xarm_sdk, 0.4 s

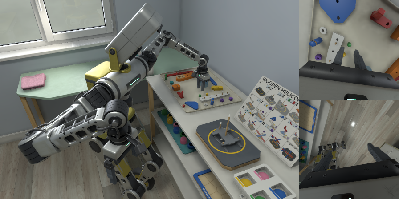R 330 -400 340, 0 0 -100, 0 -100 0, 110. L 266 561 79, 0 0 -100, -84 54 0, 31. Base. Camera 656 -763 917, -43 70 -57, 87 49 -4
right.set_servo_cartesian([330.2, -399.5, 340.5, -180.0, 0.0, 0.0])
right.set_gripper_position(850)
left.set_servo_cartesian([266.1, 561.5, 78.6, -180.0, -0.1, -122.4])
left.set_gripper_position(239)
base.move(0.0, 0.0, 0.0)

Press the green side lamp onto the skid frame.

right.set_servo_cartesian([330.4, -399.4, 340.5, -180.0, 0.0, 0.0])
left.set_servo_cartesian([265.4, 561.0, 34.4, -179.9, -0.2, -122.5])
left.set_gripper_position(196)
base.move(-0.2, 0.0, 0.0)
